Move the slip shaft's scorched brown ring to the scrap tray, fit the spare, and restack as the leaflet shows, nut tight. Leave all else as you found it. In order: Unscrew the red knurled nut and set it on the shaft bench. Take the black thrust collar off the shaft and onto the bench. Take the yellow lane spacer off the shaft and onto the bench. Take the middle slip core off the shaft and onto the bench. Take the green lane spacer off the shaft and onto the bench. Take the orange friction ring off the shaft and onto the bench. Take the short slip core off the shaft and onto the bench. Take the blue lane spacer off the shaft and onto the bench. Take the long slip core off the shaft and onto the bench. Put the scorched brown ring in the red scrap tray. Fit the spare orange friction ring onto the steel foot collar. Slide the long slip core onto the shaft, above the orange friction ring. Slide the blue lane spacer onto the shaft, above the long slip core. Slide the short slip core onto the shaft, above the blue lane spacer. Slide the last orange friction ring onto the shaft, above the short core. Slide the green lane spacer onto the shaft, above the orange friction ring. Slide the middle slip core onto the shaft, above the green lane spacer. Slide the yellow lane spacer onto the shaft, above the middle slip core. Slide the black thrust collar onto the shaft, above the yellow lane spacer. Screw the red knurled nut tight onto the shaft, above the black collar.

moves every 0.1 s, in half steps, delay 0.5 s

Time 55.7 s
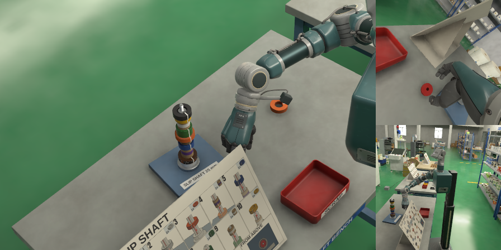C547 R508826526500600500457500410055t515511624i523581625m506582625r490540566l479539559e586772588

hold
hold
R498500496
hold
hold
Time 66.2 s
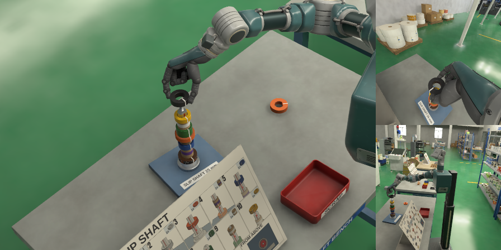C547 R469775534482587453407500537029t515517624i515576625m506545562r490542556l478542551e568762587

R497600550500510502500
R497600548500508500500
R495602546500508500500
R495602546502510500500
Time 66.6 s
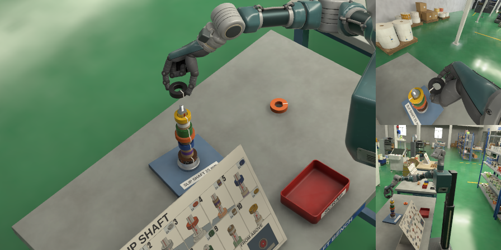C547 R467785552479586454409501542029t515517624i515576625m506545562r490542556l478542551e575763590

R497602546502510500500
R497602542502508500500e497526482
R498604532500506502500e491526479
R499600520500506502500t501514498i501486498e486528475
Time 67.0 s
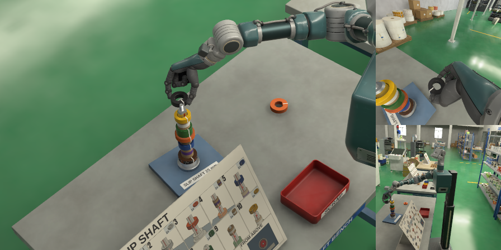C547 R465806563476586456412500548029t515517624i515576625m506545562r490542556l478542551e580770588

R502578506t500505500i500495500
R500550500t500499500i500501500
R500524498502500500500t500499500
Rt500498500i500502500
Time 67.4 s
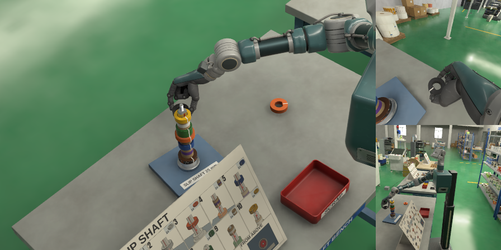C547 R464828573474587457415500553029t515517624i515576625m506545562r490542556l478542551e581776584

Rt500498500i500502500
Rt499494500i500506500m500499502r500499501l500499501
Rt499491500i500510500m500499506r500497503l500498504
Rt499490500i500511500r500499506l500499503
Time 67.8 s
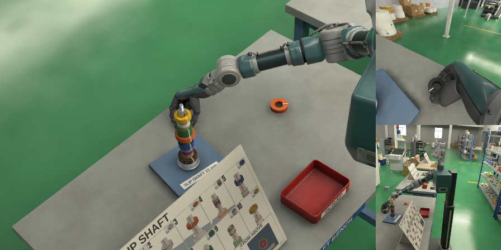C547 R464843575472586458416500554031t515515625i515577626m506545562r490542556l478542551e578781580

Rt498492499m500500506r500500505l501498503
R504498496i500505499m500500506r500499503l501498503
R504472494t498500500i499502500m500500505r500500504l501499505
R503440492t500510500i500492500m500500502r500500502l500501502
R507414480500496500500t501518500i501483500m500500497r500501498l500501499
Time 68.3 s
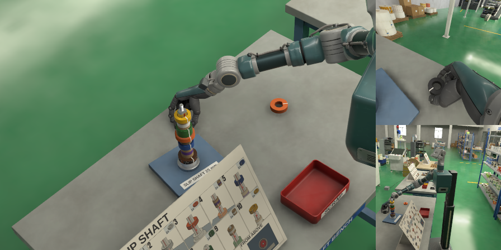C547 R464843575472586458416500554035t516513625i515580626m506544564r490541557l478541552e578781579

R514404467500494500500t501519499i501482499l501501497
R519400455500490500500t500497500i500502500m500500502r500500502l500500502
R521402449500488500500i499508500r500500502l500500502
R521406447500488500500m500500503r500500502e510466525
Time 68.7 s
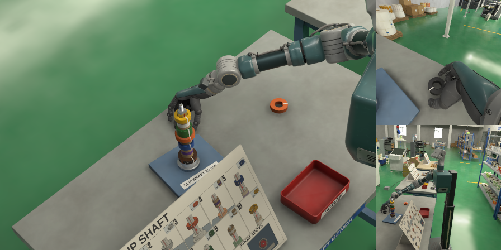C547 R464842575473587458416500554048t514505624i515590625m506544573r490540564l479538558e579781580

R521406447500488498500t500496500r500500502l500500501e507464522
R521404447498488498500e501466520
R522408445498488500500r500500501e497470516
R516418441500490500500
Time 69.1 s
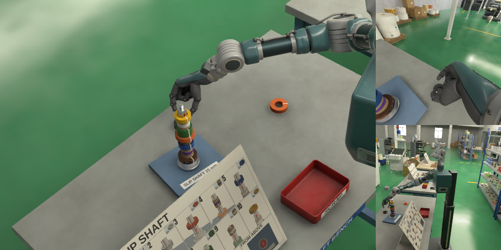C547 R467822569474587457414499551023t515521624i516574625m506544571r490540563l479539557e583776585

R508432438500490500500
R496458438
R488482443
R490496463
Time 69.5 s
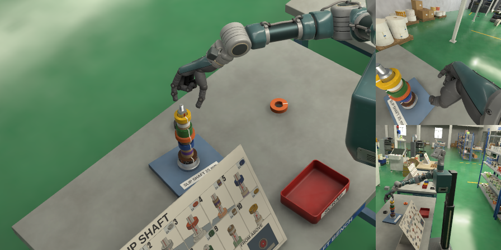C547 R471802559478587455410500544037t515511624i515582625m506544574r490540566l478539560e585769590

hold
R502500498
hold
R498500494
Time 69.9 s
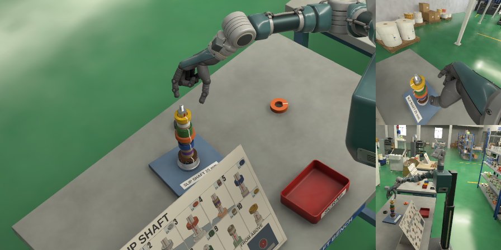C547 R473789546480587454408499538037t515511624i515582625m506544574r490540566l478539560e581766590

R493506480
R488512465
R487514459
R488510465t500503500i500497500
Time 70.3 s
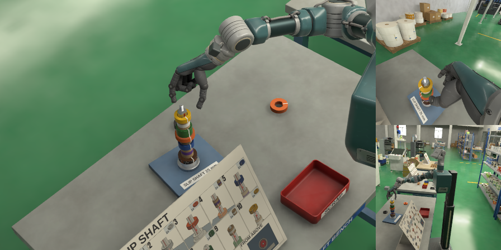C547 R472788542481587454408500538037t515511624i515582625m506544574r490540566l478539560e578766589

R493506478t500509500i500491500
R499502488t500512500i500488500
R500500494t500511500i500490500
Rt500503499i501496499r500500499
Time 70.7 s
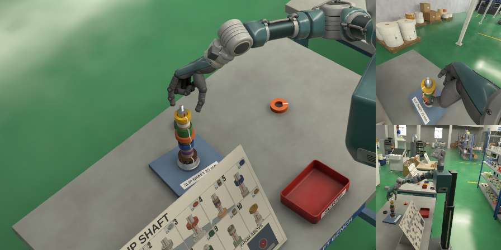C547 R471789539481586454407500538037t515511624i515582625m506544574r490540566l478539560e576768587

Rt500509498i501490498m500500497r500500497l501500497
Rt501515496i502484496
Rm500500497r500500497
Rt501517497i502483497m500500497r500500497l501501497
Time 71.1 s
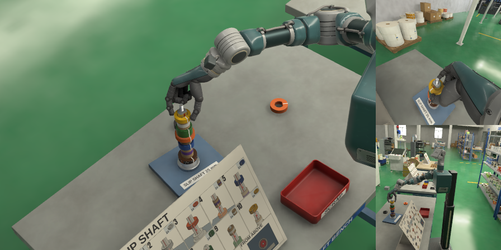C547 R469791534481587454408500538026t515518624i515575625m506544574r490540566l478539560e573770585

Rm500500497r500500497
Rm500500497r500500497l500500498
Ri502483496m500500497r500500497l500500498
hold
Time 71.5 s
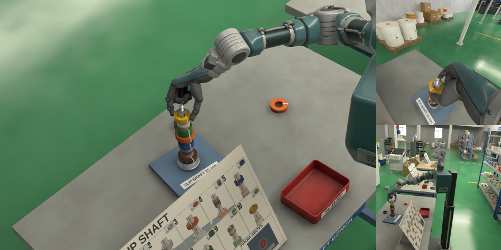C547 R469791534481587454408500538024t515519624i515573625m506544572r490540564l479539557e572770585

Rm500500497r500501498l500501498
hold
R500498498
R500490498m500501498r499501499l500501499
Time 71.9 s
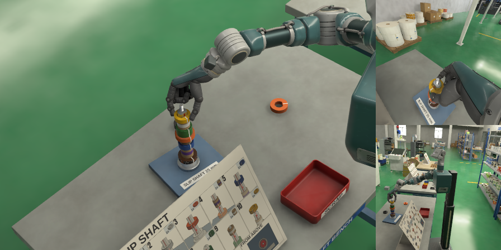C547 R469791534481586454408500538024t515520624i515573625m506544568r490540560l479540554e573770585

R500480496
R500458496
R500440496t502518496r500501499e485468509
R500432496
R502442498
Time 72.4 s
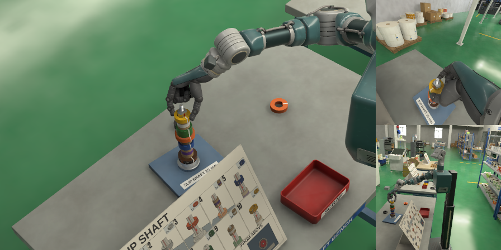C547 R469791534481587454408500538024t515519624i515573625m506544564r490541557l479541552e572770585

R502464498
hold
hold
hold
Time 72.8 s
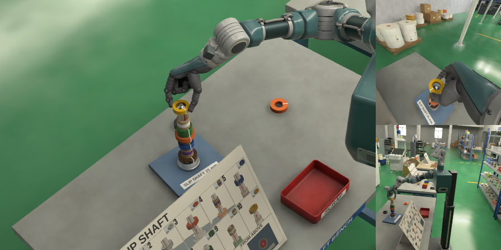C547 R469781534481586454408500538024t515519624i515572625m506545563r490542556l478542551e570766586

R527504512
R554514528500502500500
R572536537500506500500
R572560537500506500500
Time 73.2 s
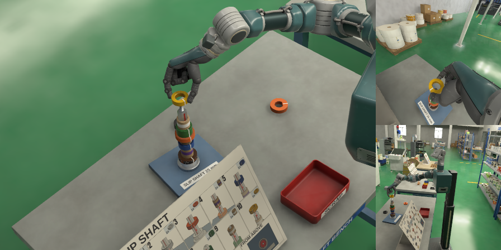C547 R469775534481586454408500538024t516519624i515572625m506545563r490542556l478542551e568762587

R560582530500506500500
R547596523500504498500
R539602519500504498500e564520498
R537602516500506500500e560518496
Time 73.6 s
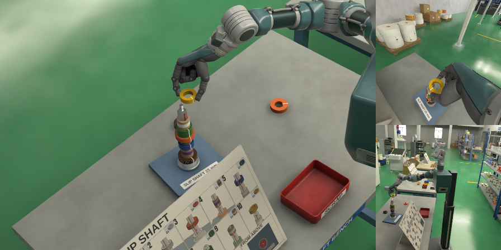C547 R476777538480587454408500539024t516519624i515572625m506545563r490542556l478542551e575763590

R537604516500506500500
R537604518500506500500
R537604516500506500500
R535604516
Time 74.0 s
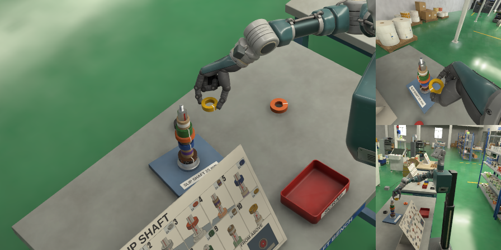C547 R488795545479587455410500543024t516519624i515572625m506545563r490542556l478542551e593767592

R525602510502502500500
R516598505502502500500t500513498i501488498
R506576500t500504499i500496499e501524482
R502550500t500499500i500501500e497514490
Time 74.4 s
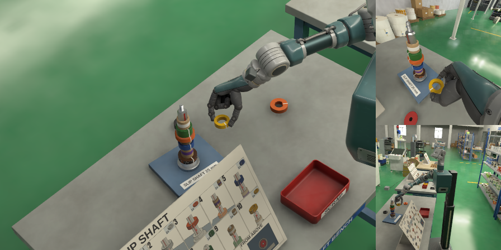C547 R495818549477587455411500547024t516519624i515572625m506545563r490542556l478542551e604772590

R500522498t500499500
R502508496t500498500i500501500
Rt500498500i500502500
Rt500495500i500506500m500500502r500499501l500499501
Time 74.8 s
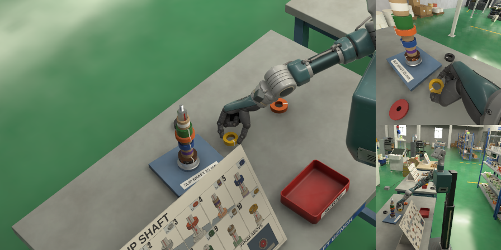C547 R500839552476587456412500548025t516519624i515573625m506545563r490542556l478542551e610778586

Rt499492500i500510500m500499506r500497503l500499504
R500498498t499492500i500511500m500498507r500499506l500499503
R500474498t499493500i500509500m500499507r500500505l501499505
R498446498t499503500i499498500m500500506r500500506l501499505
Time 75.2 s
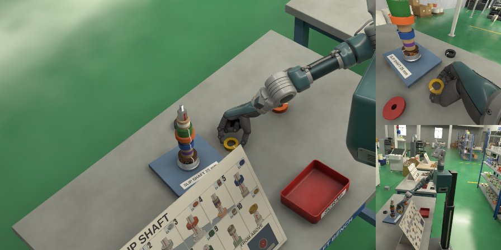C547 R500843552476587456412500548028t516517624i515574625m506545563r490542556l478542551e610780584

R486422497t500509500i500492500r500500504
R472412494500496500500t501516499i501485499m500500499r500501500l501500500
R456408495500494500500t500503500i500498500m500500501r500500501l500500501
R450410495500492500500t500502500i500497500m500500501
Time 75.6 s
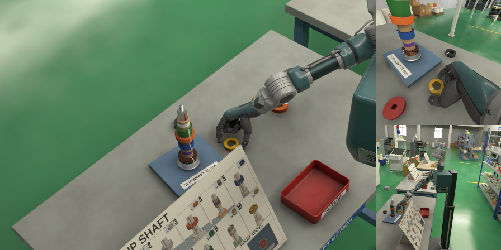C547 R500843552476587456412500548039t515509624i515584625m506543569r490540561l478540554e610780584

R448412495500492500500t499496501i499504501e447470519
R448414493500492500500
R446414495500492500500t500498500i500502500
R446416491500494500500
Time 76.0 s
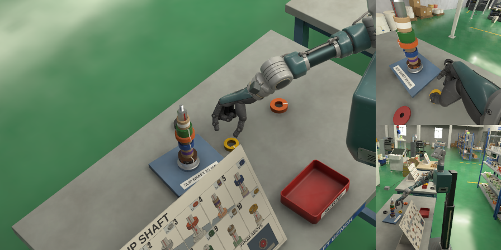C547 R496827552477587456412500547024t516520624i516574625m506543573r490541564l479539558e608776587

R451426481500494500500
R456444471500494500500
R464468460
R475488456
